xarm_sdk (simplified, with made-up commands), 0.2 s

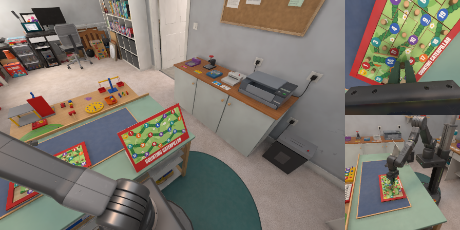R 576 344 843, 0 0 -100, -83 -56 0, 10. Base. Head -38 44. Camera -108 -41 1544, 58 -45 -68, -61 -79 0
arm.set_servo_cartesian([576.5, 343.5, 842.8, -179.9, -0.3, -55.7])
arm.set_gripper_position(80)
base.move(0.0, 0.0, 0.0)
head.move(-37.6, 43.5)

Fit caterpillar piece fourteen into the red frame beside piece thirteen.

arm.set_servo_cartesian([550.4, 398.8, 840.6, -180.1, 0.1, -65.0])
arm.set_gripper_position(3)
base.move(0.0, 0.1, 0.0)
head.move(-37.5, 43.5)
